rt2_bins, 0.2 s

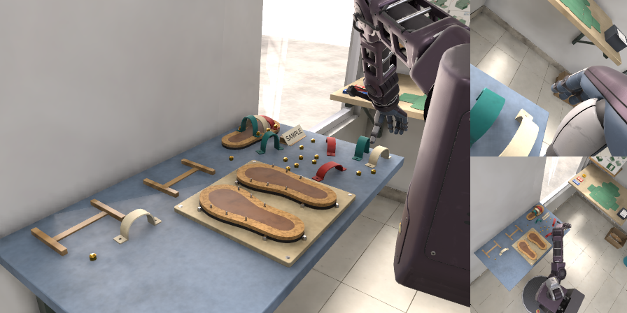R 227 -693 78, 0 0 -100, -33 -94 0, 81, tips 13 -17 100, 17 94 102, 3 94 102, -11 96 99, -23 91 83. Base. Camera 120 418 513, 41 -80 -44, -89 -46 2

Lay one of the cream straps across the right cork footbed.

0 128 128 128 128 128 128 31 128 131 130 125 123 130 129 91 112 129 89 121 130 102 133 128 128 128
